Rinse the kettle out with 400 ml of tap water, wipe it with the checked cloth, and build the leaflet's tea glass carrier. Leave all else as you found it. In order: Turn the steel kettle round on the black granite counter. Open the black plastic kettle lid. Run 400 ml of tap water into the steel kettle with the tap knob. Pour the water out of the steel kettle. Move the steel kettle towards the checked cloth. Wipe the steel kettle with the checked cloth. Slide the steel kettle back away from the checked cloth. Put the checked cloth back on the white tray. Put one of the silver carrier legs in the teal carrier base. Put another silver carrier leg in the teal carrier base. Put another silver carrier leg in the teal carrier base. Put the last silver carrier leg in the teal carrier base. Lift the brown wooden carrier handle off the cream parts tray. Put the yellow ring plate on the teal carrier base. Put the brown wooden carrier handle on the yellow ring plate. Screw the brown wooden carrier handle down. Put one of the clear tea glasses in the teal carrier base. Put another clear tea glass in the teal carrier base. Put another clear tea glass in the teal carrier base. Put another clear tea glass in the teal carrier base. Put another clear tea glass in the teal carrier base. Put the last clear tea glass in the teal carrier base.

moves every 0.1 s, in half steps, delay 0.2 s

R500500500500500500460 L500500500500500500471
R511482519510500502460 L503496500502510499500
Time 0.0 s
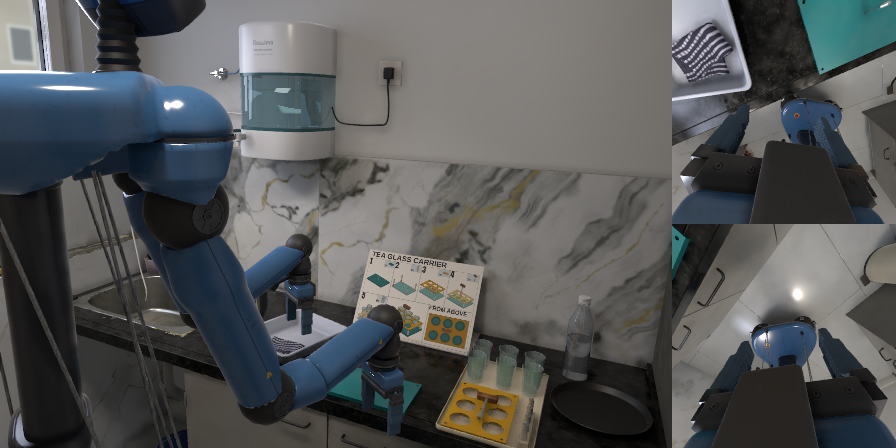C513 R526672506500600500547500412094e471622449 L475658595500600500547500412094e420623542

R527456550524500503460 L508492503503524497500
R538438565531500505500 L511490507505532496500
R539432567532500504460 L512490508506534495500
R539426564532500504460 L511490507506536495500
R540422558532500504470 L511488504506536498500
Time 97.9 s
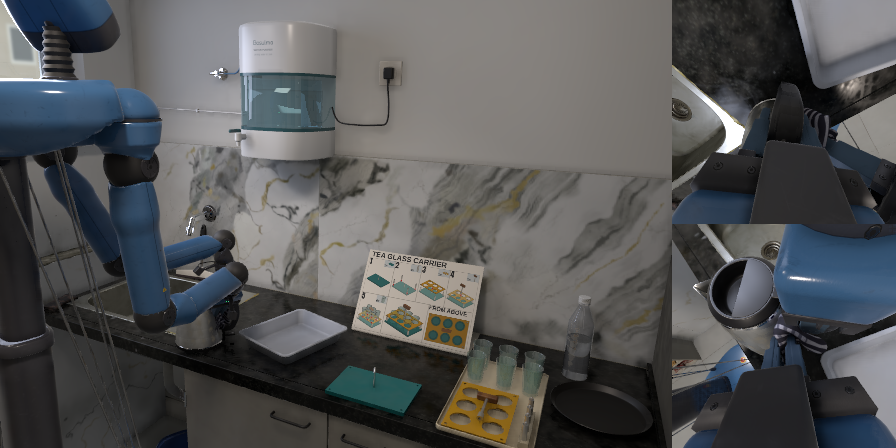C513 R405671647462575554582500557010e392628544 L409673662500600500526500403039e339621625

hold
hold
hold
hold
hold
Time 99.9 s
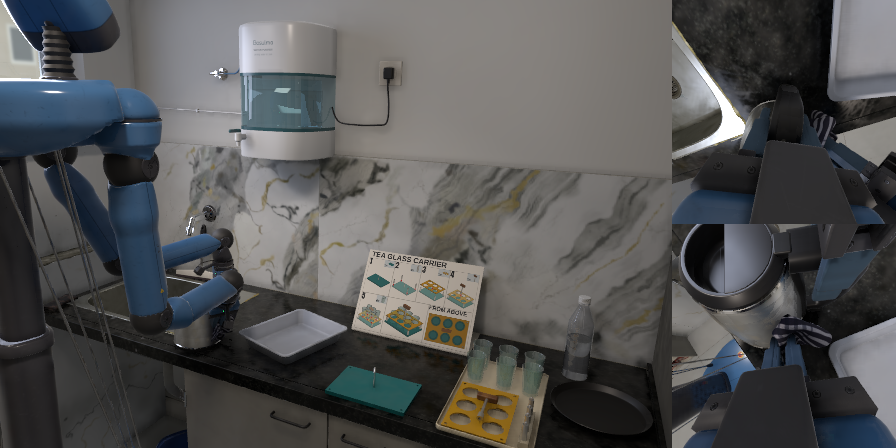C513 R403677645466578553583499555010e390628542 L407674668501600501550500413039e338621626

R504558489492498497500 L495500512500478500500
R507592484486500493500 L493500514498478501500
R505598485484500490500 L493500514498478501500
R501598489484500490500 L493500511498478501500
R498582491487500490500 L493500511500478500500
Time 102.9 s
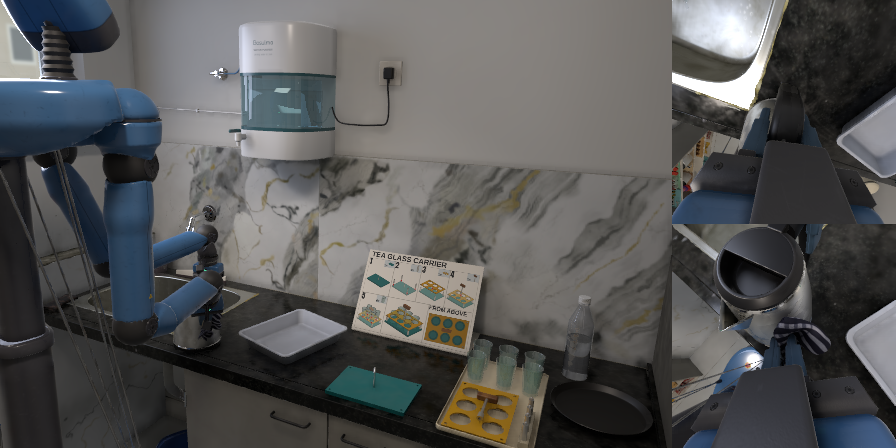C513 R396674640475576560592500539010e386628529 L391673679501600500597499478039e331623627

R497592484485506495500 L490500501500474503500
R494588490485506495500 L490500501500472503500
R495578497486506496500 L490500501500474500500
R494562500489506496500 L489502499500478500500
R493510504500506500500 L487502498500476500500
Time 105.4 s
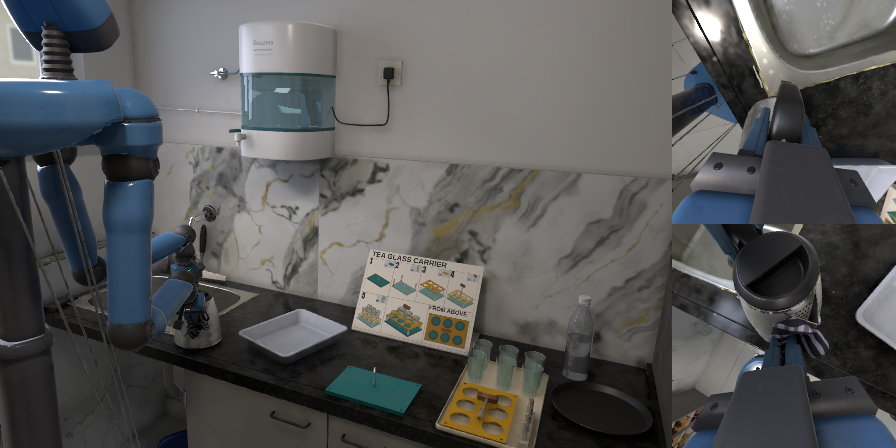C513 R388673638492576564599500512010e386627520 L373673676500600500580499561039e319627619

R492590494484504500500 L491502484500484503500
R493594498484504500500 L494502484500484503500
R494580502486506499500 L493504485498482501500
R493512511499506498500 L491506484498484501500
R494442518511506501500 L491506484498484501500
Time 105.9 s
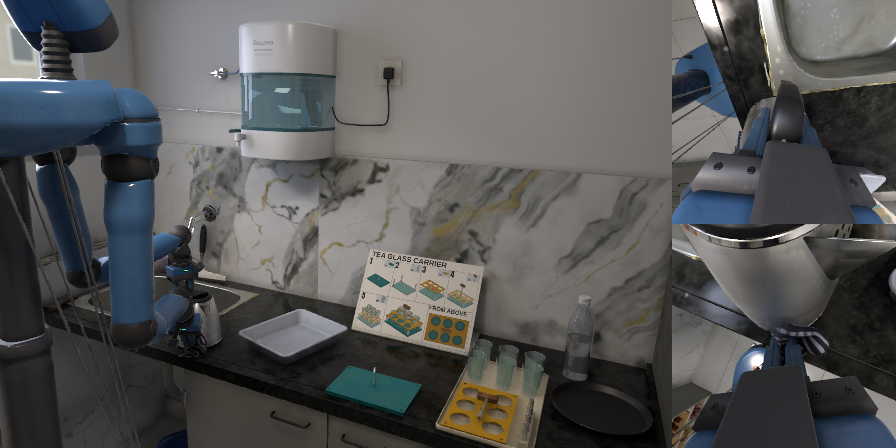C513 R385694634496584554600500508010e387627524 L371673673501600501569499573039e316627616

R495408522520506502500 L492504481500484503500
R497402524523506502500 L490504479500486503500
R499400530523506502500 L492504481500486503500
R502406536521506500500 L493504482497488503500
R501442528 L495504488498494501500
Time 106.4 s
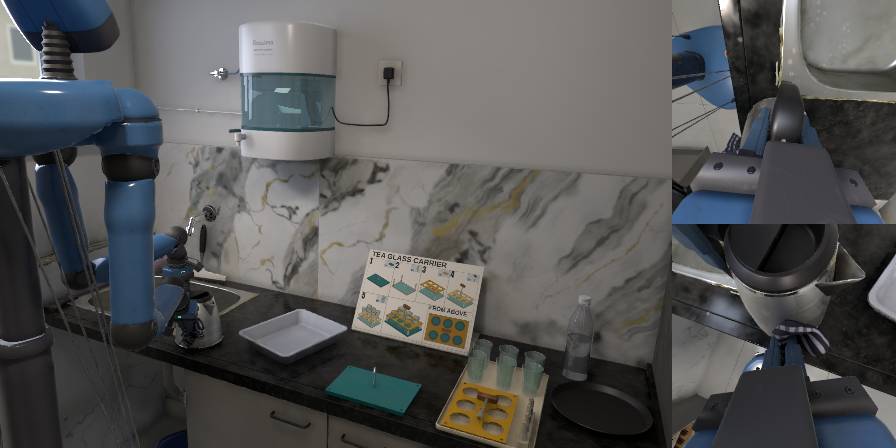C513 R384675637498577564600500502010e388627520 L368673670500600501553499585039e313628613

R500478518
R502494511506500500500
hold
hold
hold
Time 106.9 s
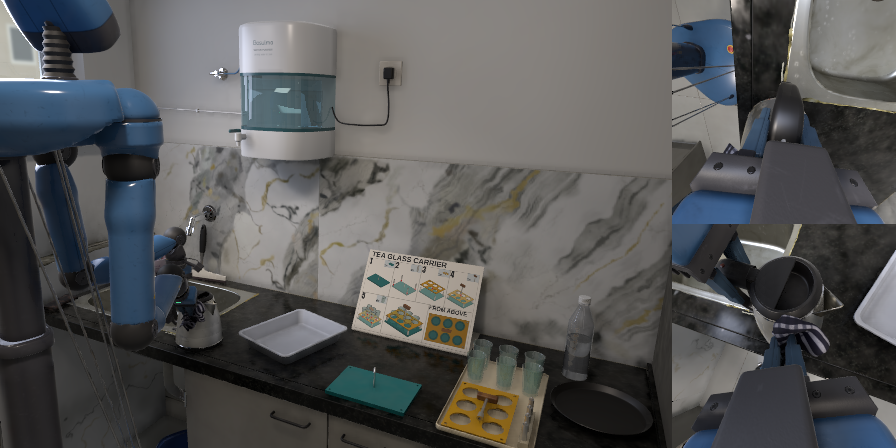C513 R384668640499574568600500501010e388627520 L367673669500600500549500587039e312628612

R495536497494504500500 L498500489501498502500
R488574484487506500500 L496500483501490502500
R488592484483504502500 L494500481500488500500
R490596488482502500500 L493500482500488500500
R490596495482502500500 L496500483498486501500
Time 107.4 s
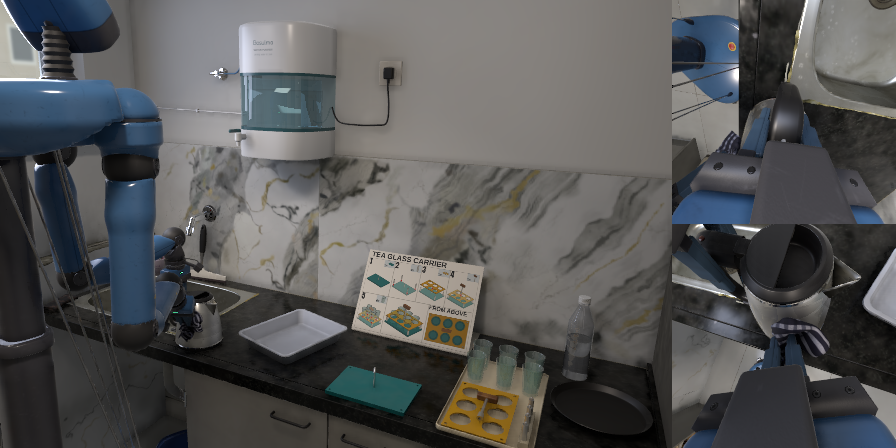C513 R382678637501578563600500499010e389627520 L367673667500600501543499590039e311628611

R492582499484502500500 L496502483498486501500
R495512507498502501500 L496502483498486501500
R496440514513502500500 L494502481498486501500
R498406520518504500500 L496502480498484501500
R501400523521504500500 L496502480498486501500
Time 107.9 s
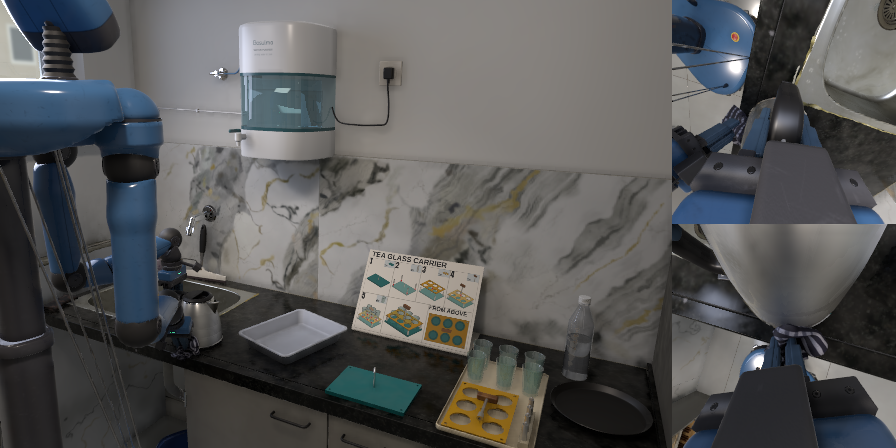C513 R380693635501584554600500498010e389628526 L365673664501600501528499596039e309628609

R503400529521502500500 L497502481500486503500
R505416530518502500500 L496502483500486503500
R499484514504502499500 L497502484498488501500
R490556495492502499500 L498500483498488501500
R485590489484502500500 L497500481501486502500
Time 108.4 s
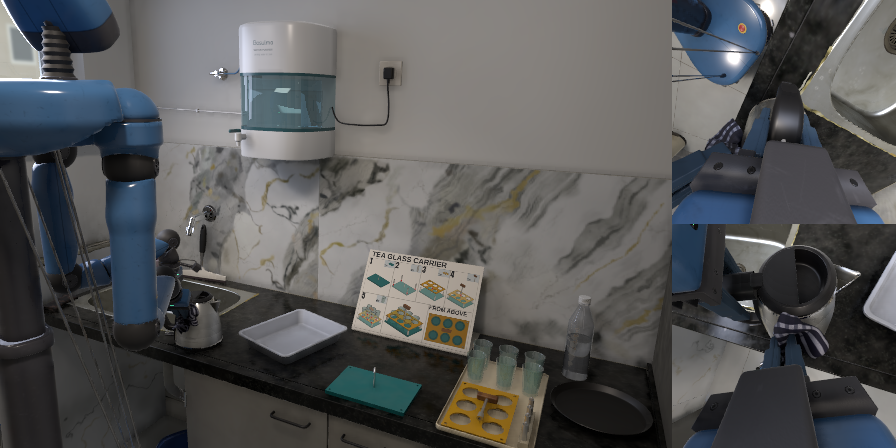C513 R379670640502575566600500497010e389627522 L364673660500600500511500599039e307628607

R486594493483504502500 L497500481501486502500
R489594499483504502500 L499500480500486503500
R491584502486502502500 L500502482498486501500
R495518507497502500500 L500502482498486501500
R499448511510502499500 L500502482497486503500
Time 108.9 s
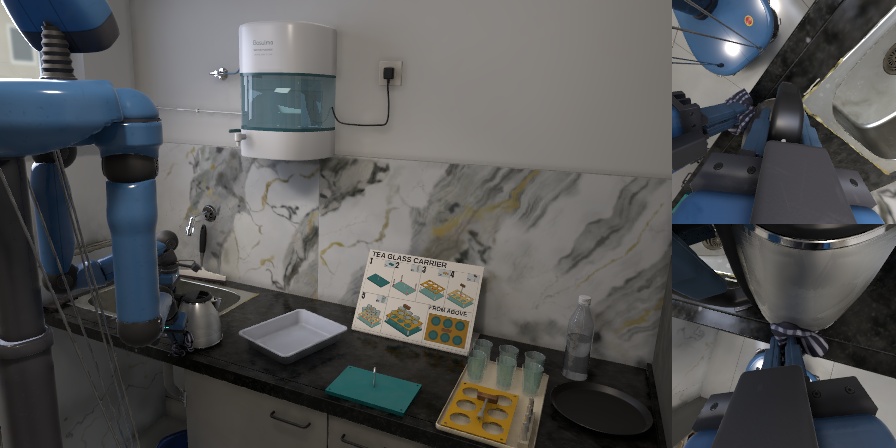C513 R375694637502584554600500496010e389628527 L364673656500600501494499600039e304628605

R502418517516502500500 L500502482497486503500
R504418517517502498500 L500500482498488501500
R507418520517502498500 L498500486498494501500
R511420522518502500500
R512450516
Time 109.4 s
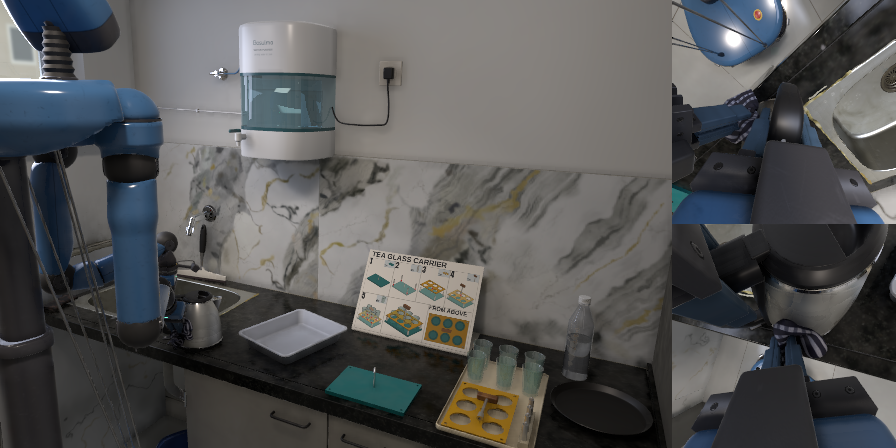C513 R375678639503578562600500495010e390628525 L365673652500600501479499598039e303628604

R506482510 L499500496
hold
hold
hold
hold
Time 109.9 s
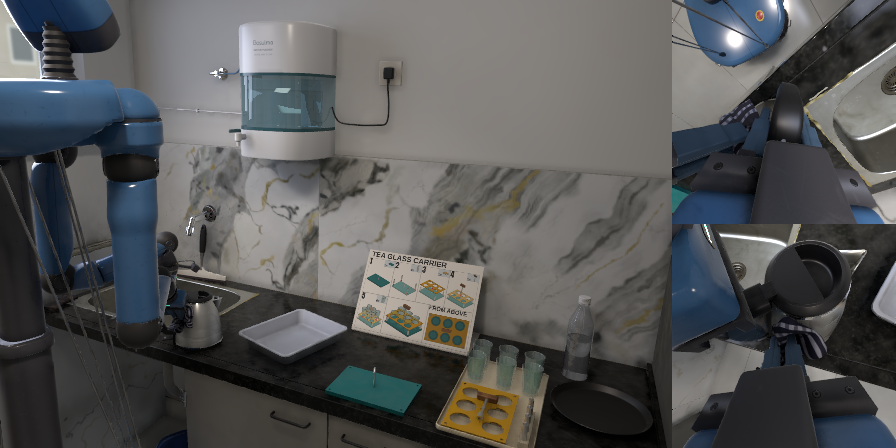C513 R376672641503576565600500495010e390627524 L365673652500600500479500598039e303628604

hold
hold
hold
hold
hold
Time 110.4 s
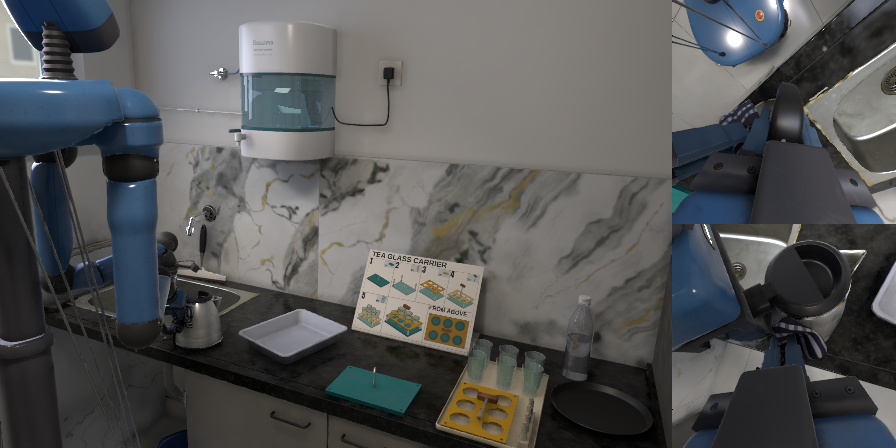C513 R376671641503576565600500495010e390627524 L365673652500600500479500598039e303628604

hold
hold
hold
hold
hold
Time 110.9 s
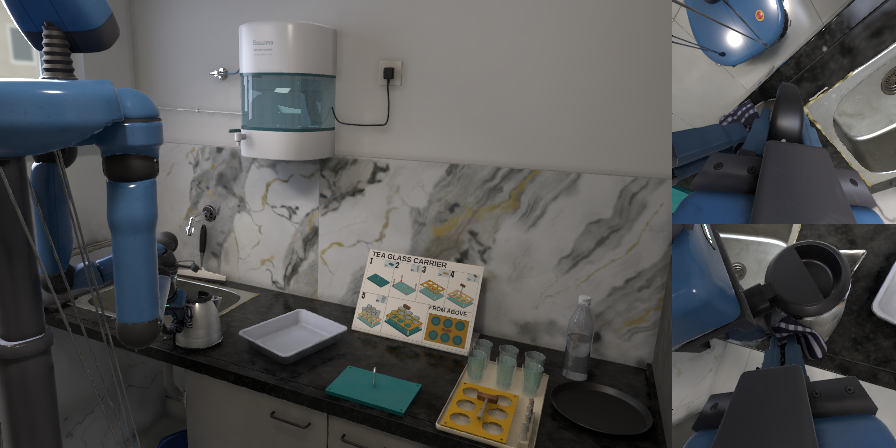C513 R376671641503576565600500495010e390627524 L365673652500600500479500598039e303628604

R503494500
R497478479
R500460457
R539458466500504500500
R582464488497504500500 L499500498500502500500
